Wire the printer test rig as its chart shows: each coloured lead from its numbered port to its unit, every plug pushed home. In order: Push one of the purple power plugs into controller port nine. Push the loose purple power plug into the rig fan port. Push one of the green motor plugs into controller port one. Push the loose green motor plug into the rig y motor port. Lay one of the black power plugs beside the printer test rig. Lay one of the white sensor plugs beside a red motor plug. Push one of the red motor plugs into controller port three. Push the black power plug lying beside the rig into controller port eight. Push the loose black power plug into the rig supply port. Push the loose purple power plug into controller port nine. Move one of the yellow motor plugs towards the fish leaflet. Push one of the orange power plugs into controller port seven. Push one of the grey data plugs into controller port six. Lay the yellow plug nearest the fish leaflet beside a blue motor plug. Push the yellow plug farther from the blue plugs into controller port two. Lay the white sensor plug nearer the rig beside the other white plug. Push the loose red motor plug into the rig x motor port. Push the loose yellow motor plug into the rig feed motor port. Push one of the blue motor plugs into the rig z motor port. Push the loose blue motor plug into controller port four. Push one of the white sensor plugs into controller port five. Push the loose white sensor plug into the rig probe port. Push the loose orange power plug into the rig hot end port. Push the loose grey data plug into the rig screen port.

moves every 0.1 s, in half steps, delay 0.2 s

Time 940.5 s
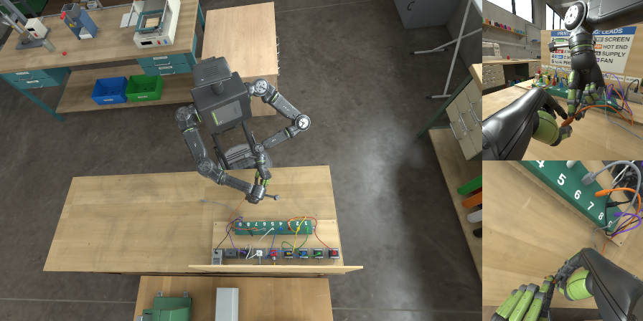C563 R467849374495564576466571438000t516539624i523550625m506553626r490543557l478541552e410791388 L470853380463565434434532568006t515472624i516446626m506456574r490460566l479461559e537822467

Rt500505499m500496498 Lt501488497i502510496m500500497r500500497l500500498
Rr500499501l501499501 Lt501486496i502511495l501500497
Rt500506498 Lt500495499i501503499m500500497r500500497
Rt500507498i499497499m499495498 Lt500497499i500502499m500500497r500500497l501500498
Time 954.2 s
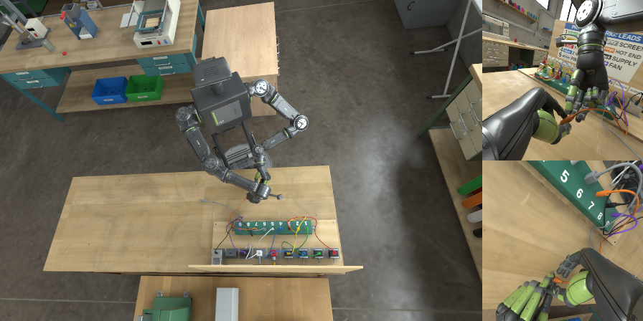C563 R467850375483564575458565436022t515528624i523565625m506566625r490540566l479539560e420791393 L469855380455554429424518562002t515467624i516444625m506456566r490458558l479459552e535827470

R498502508498492520500
R498500508497496516500e579504574
R496496507e549504549
Re518502520
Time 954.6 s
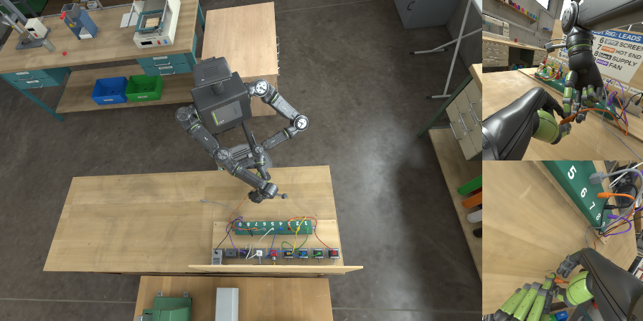C563 R468850375472561574453559434022t515528624i523565625m506566625r490540566l479539560e431791401 L469855380455554429424518562002t515467624i516444625m506456566r490458558l479459552e535827470

hold
hold
hold
R495498505
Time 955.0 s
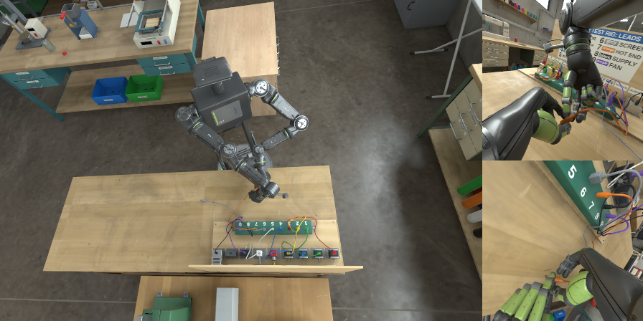C563 R468850375471562573453557433022t515528624i523565625m506566625r490540566l479539560e438791408 L469855380455554429424518562002t515467624i516444625m506456566r490458558l479459552e535827470

hold
hold
hold
hold
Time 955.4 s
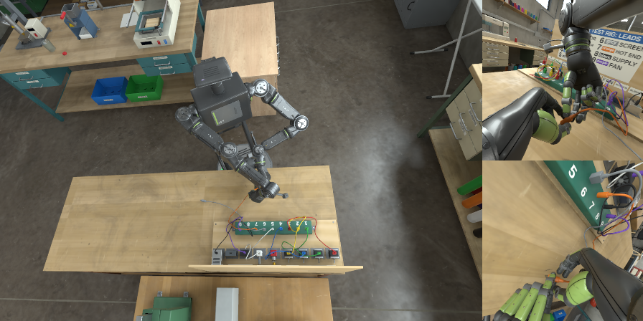C563 R468850376471562573452557433022t515528624i523565625m506566625r490540566l479539560e438791408 L469855380455554429424518562002t515467624i516444625m506456566r490458558l479459552e535827470

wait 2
Rt500505500i500496500m500495500e479498475
R492496507
Ri500496500m500495500
R493496503500500500500t500504500i500496500m500495500
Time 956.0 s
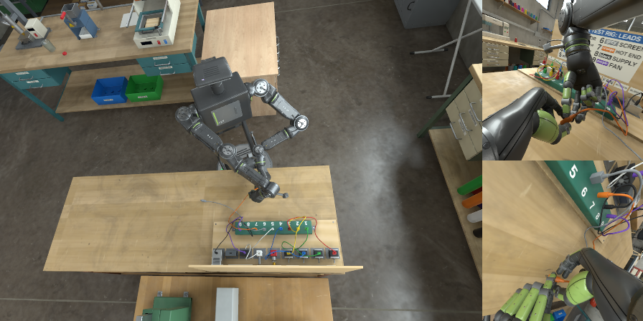C563 R468850376471562573452557433018t515530624i524563625m506563625r490540566l479539560e436791406 L469855380455554429424518562002t515467624i516444625m506456566r490458558l479459552e535827470

Rt500504500i500496500m500495500
Ri500496500m500495500
R497498505t500504500i500501500m500495500
Rt500504500i500501500m500495500
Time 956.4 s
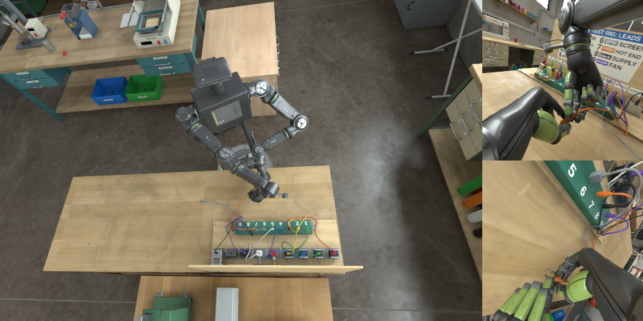C563 R467850376471562573452557433007t515536624i524559626m506556625r490540566l479539560e433791403 L469855380455554429424518562002t515467624i516444625m506456566r490458558l479459552e535827470

Rt499500500i500498500m500499500
Rt500505498i500495499m500498498l500500499
Rt501510496i499492498m499495497r500500497l500500497
Rt501509497l501500497
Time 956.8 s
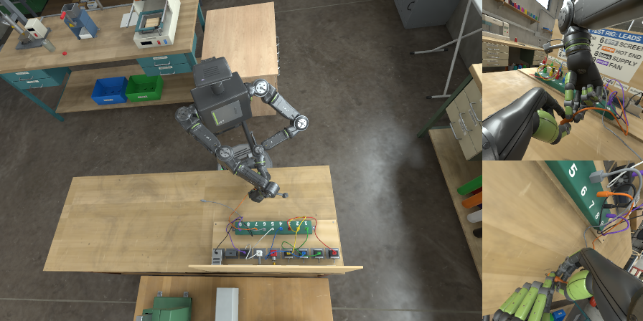C563 R467850376471562573452557433004t515537624i524559626m506554625r490540566l479539560e433791403 L469855380455554429424518562002t515467624i516444625m506456566r490458558l479459552e535827470

Ri499494499m500496499r500500497
Rr500500497l501501498
Rl500500498
Ri499494498r500500497l500500498 Lt502493498m500500499
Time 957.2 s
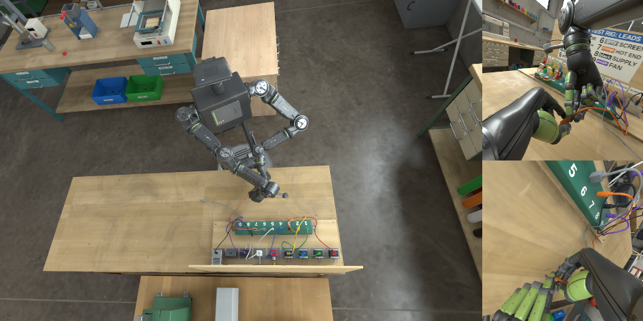C563 R467850376471562573452557433003t515538624i524558626m506553625r490540562l479539556e433791403 L469855380455554429424518562002t515467624i516444625m506456566r490458558l479459552e535827470

Rt501510497i498493497m499495497r500500497l500500498 Lt501494499i501505499r500499499
Rt501511496m499494497l500501498 Lt500498500i500502500r500500499
Rr500501498l500501498 Lt500501500i500499500m500500501r500501500
Rt501510497i499494498m500496498l500501498 Lt500503500i500497500m500500501r500500501
Rt501508498r499501499 Lt500505499i499495499
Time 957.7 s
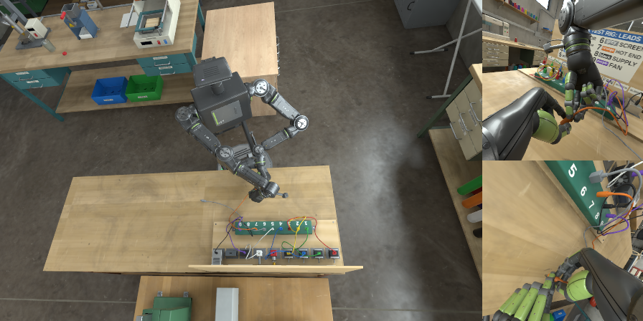C563 R467850376471562573452557433002t515538624i524558626m506553625r491540558l479540553e433791403 L469855380455554429424518562003t515468624i516444626m506456565r490458558l479459552e535827470

Rr499501499l500501499 Lt500507500i499490500m500500502r500500503l500500503
Rt501508498 Lt500504500i499492500m500499504r500500503l500501503
Rr500501499 Lt500500501r500500504
Lm500500502l500500502
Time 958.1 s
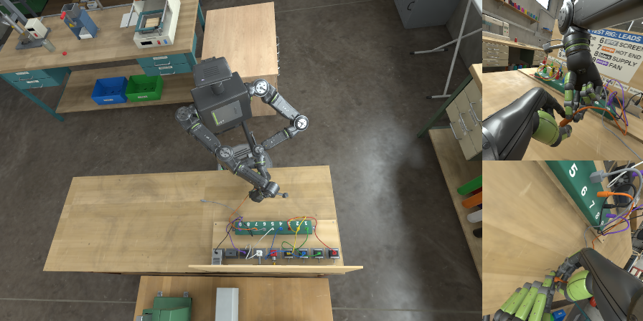C563 R468850376471561573452557433002t515538624i524557626m506553625r490541557l478541551e433791403 L469855380455554429424518562010t515472624i516439625m506456567r490458559l479459553e535827470

Lm500500502l500500502
Lm500500502r500500502
Lm500500502l500500502
Lm500500502
Rt501509497r500501500 Lt500505500i500495500r500501501
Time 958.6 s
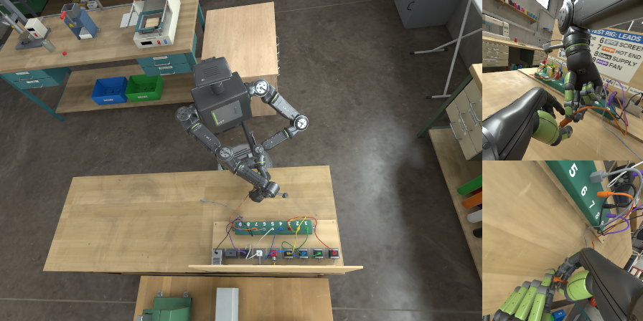C563 R468850376471561573452557433002t515537624i524557626m506553625r490542556l478541551e433791403 L469855380455554429424518562013t515473625i515434625m506455572r490458565l478460558e535827470

Rt501510497 Lt500507500i500493500m500501501l501500501
Lm500501501r500501501
Rr500500499
Ri499494498 Lm500500501l500501501
hold
